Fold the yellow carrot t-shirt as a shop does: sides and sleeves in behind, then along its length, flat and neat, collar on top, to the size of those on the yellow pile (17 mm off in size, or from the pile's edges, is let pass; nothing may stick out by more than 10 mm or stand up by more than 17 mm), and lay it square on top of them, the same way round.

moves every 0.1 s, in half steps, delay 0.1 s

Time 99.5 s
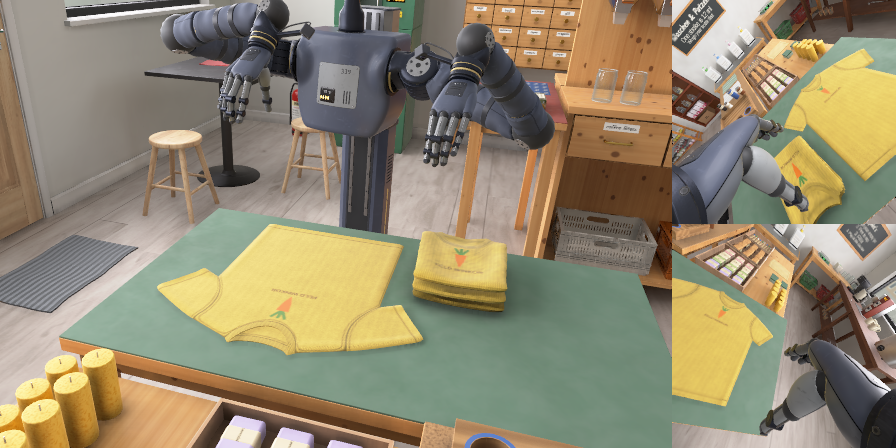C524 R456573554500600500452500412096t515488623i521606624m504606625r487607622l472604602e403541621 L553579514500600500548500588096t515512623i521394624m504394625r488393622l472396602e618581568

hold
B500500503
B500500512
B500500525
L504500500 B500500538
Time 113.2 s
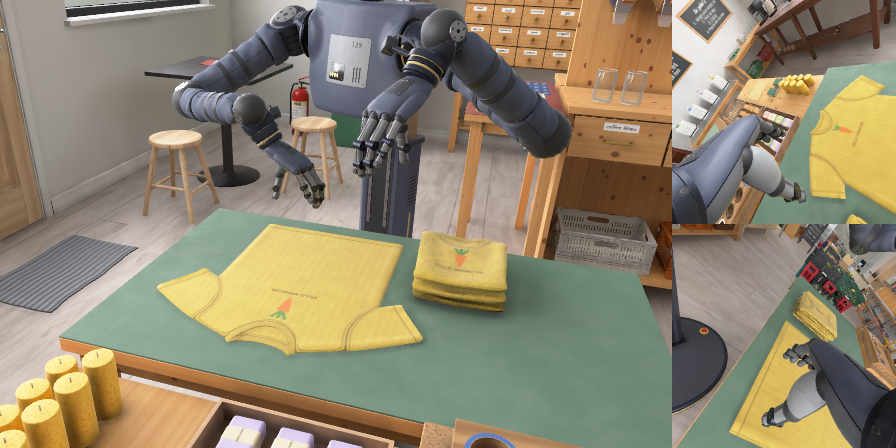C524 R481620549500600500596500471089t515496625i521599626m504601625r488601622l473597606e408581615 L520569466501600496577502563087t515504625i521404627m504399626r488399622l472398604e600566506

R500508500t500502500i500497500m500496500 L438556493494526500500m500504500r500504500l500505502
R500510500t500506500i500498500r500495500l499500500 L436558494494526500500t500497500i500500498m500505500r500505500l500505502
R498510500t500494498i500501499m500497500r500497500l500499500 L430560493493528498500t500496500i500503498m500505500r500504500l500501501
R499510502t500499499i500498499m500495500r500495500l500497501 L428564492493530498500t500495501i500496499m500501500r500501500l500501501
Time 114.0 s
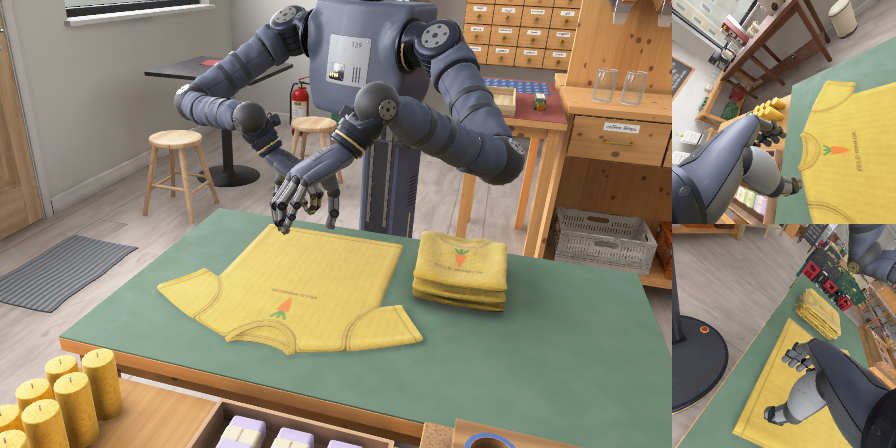C524 R481625549500600500596500471071t515503625i521590625m504589625r488589622l473586610e409583616 L489597462500599485597504523066t515491625i521410626m504411625r488410621l472409609e580580505

R500510500t500504500i500495500m500495500r500495500l499500499 L430562493494530500500t500498499i500502499m500505500r500505500l500505500
R500510500t500504500i500495500m500495500r500495500l499502499 L434560492494528500500t500496500i500505500m500505500r500505500l500506500
R500510500t500504500i500495500m500495500l499503498 L438556493494526500500t500496500i500506500m500505500r500505500
R500508500t500504500i500495500m500495500r500496500l499508498 L442550492494524500500t500495500i500506500m500505500r500505500l500504500
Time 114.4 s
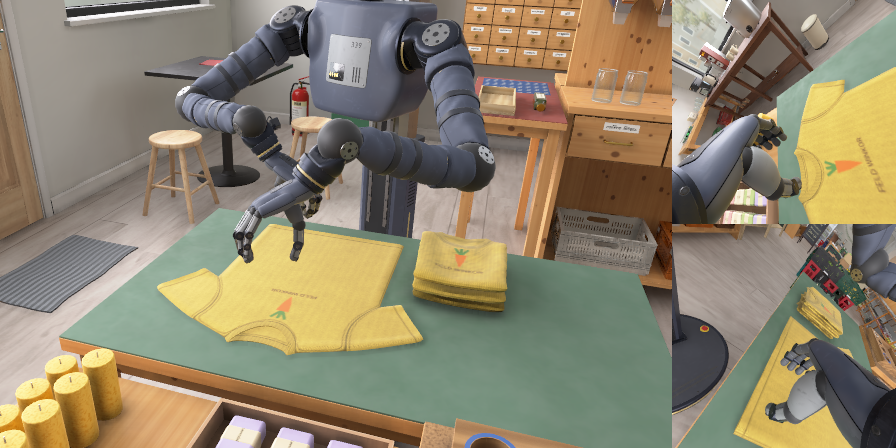C524 R481627549500600500596500471060t515508625i521583625m504583625r488582622l473582611e410584616 L473611460498598481600502501059t515489624i521415625m504417625r488416621l472416609e566584505

R500508500t500504500i500496500m500496500 L447548495494522500500i500505500m500504500r500505500
R500508502t500504500i500496500m500496500r500496500 L451544496494520500500t500492500i500504500r500505500l500503500
R500506502t500504500 L458538496496518499500t501481497i500510499m500505499
R500504500t500504500i500497500m500497500r500497500 L462532495496516501500t500499500i500501500m500501500r500503500l500503500
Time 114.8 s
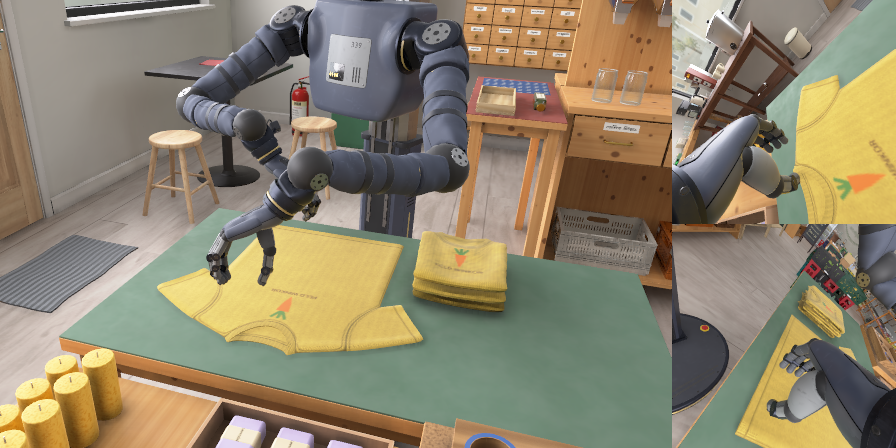C524 R481629549500600500596500471051t515512625i521578625m504578625r488579622l472590609e410585617 L463620459496597478599501486048t515484624i520421625m504421625r488421622l472419609e554585505

R500504500t500504500 L466530496496514501500t500494500i500505500m500504500
R502504500t500508499i500496500m500498500r500498500 L470528497496512499500t499507502i501500501r500502500l500502500
R500504500t501518497i500490499m500495499l501499500 L472524497496512499500t500499500i500501500m499500500
R500504500t500502500i500499500m500499500l501493500 L475522498498510500500t500505500i500499500m500501500
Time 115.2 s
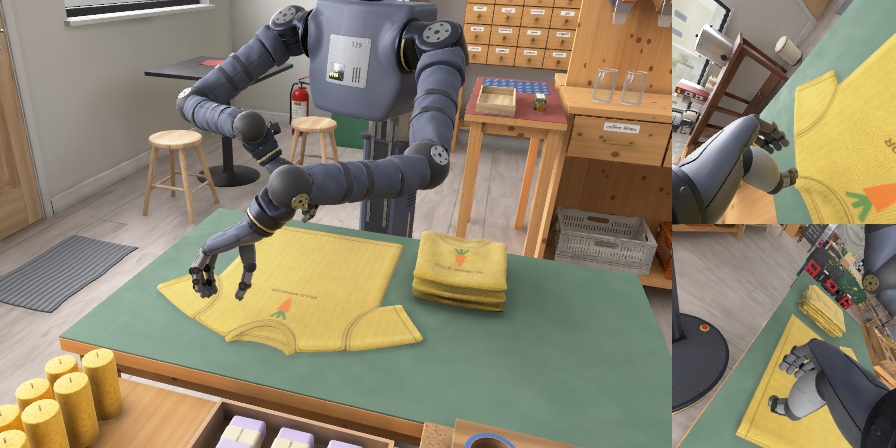C524 R481630549500600500596500471039t515520624i521573625m504575625r488576622l472590609e410585617 L455628458494597476597500474037t515478624i521427625m504426625r488425622l472422609e545584506

Rt499496501i500503500l500488500 L485512498498506500500t500503500
Rt499492501 Lm500501500
Rl500495500
hold
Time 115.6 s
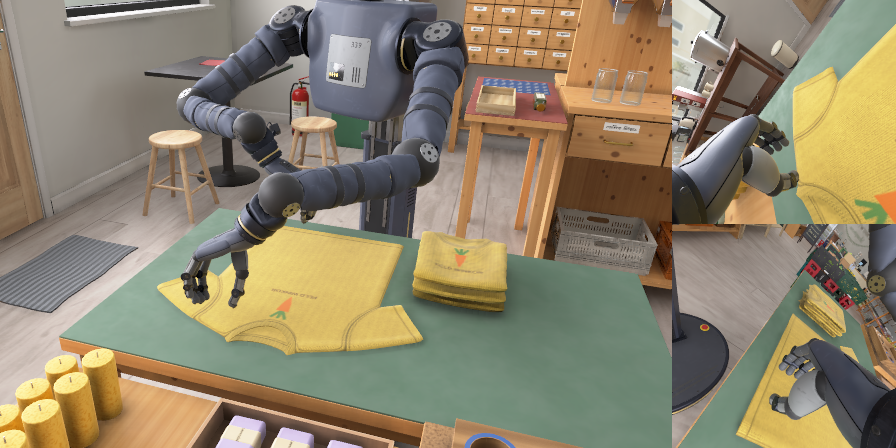C524 R481630549500600500596500471039t515520624i521574625m504574625r488575622l472578609e410585617 L452630457492597475595500470040t515481624i521426625m504426625r488425622l472423609e540583507

Rl500499500
R500506500 L500506500504500499500
R500512500 L500512500508500498500
R502518501 L501516498510500499500
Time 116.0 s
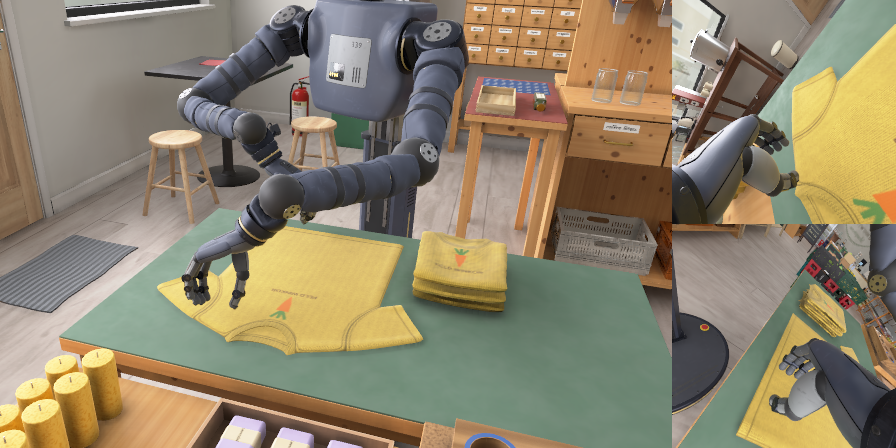C524 R481631549500600500596500471040t515519624i521574625m504574625r488575622l472577609e410585617 L452631457493597477595500470040t515481624i521426625m504426625r488425622l472423609e540583507

R502522501 L501520498512500499500
R502524500 L501524498514500498500
R502522500500500498500 L501522498512500499500
R502518500 L501518498510500498500
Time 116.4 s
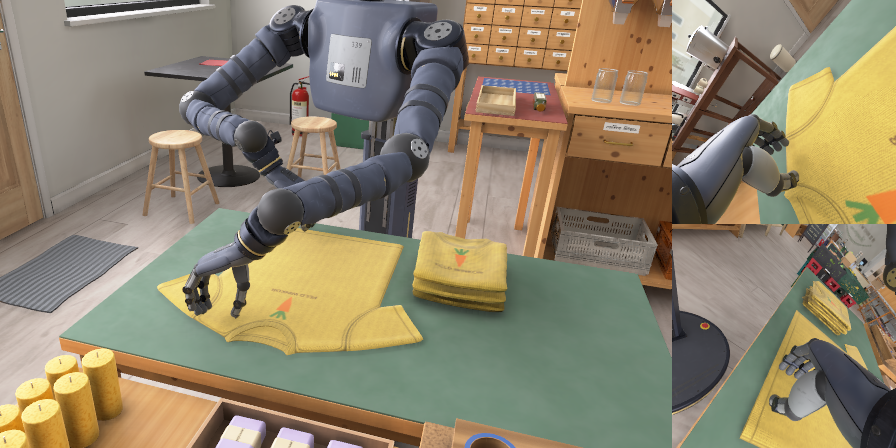C524 R481635549500600500596500471040t515519624i521574625m504574625r488575622l472577609e411587618 L453635457494599485595502470040t515481624i521426625m504426625r488425622l472423609e535581507

R502514500 L502514500508500498500
hold
hold
hold
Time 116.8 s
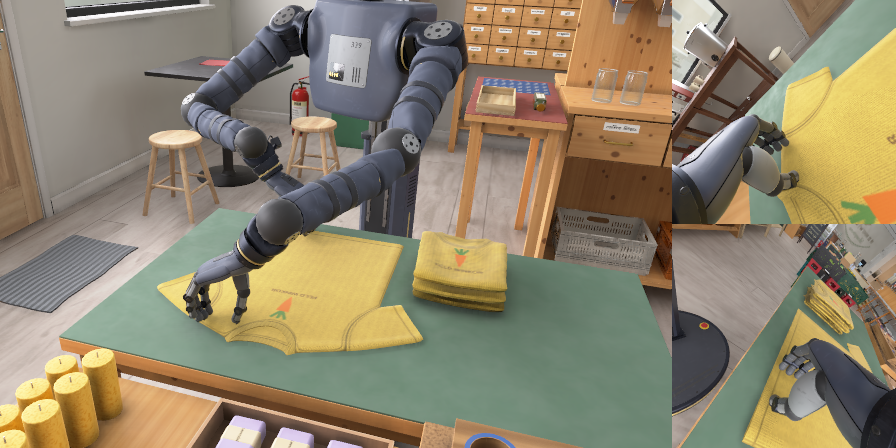C524 R481638549501600500596499471040t515519624i521574625m504574625r488575622l472577609e412589618 L453638457495599491595502470040t515481624i521426625m504426625r488425622l472423609e530578508

R500502500 L500502500
R498504500 L500504500
R500506500 L500504500
R500506500 L500504500
